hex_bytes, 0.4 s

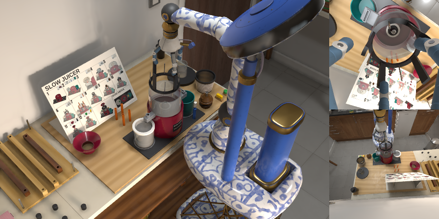R 25 1051 1298, 0 100 1, -70 1 -71, 103, tips 0 -60 147, 51 29 147, -51 29 147. Base. Camera 1433, 0 72 70, 100 0 0

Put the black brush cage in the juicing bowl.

83B83381C800800800356800800800800800800800800800800800800
